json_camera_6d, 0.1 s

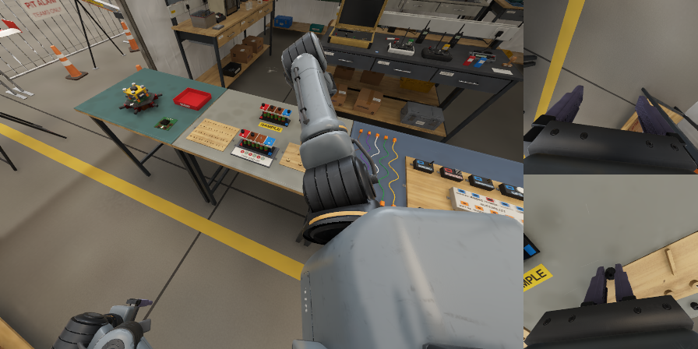R 239 -218 937, 1 57 82, 74 55 -38, 18. L -375 455 531, 0 57 82, -8 82 -57, 94. Base. Head -85 55. Camera 716, 0 -57 -82
{"right": {"position": [0.239, -0.218, 0.937], "rotation": [0.667, -0.615, 0.420, 0.745, 0.546, -0.383], "gripper": 0.018}, "left": {"position": [-0.375, 0.455, 0.531], "rotation": [0.997, 0.067, -0.046, -0.081, 0.819, -0.569], "gripper": 0.094}, "base": [0.000, 0.000, 0.000], "head": [-1.490, 0.964]}

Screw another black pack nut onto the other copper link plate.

{"right": {"position": [0.204, -0.219, 0.924], "rotation": [0.550, -0.687, 0.475, 0.835, 0.448, -0.319], "gripper": 0.000}, "left": {"position": [-0.374, 0.456, 0.531], "rotation": [0.997, 0.067, -0.046, -0.081, 0.819, -0.568], "gripper": 0.094}, "base": [0.000, 0.000, 0.000], "head": [-1.488, 0.964]}
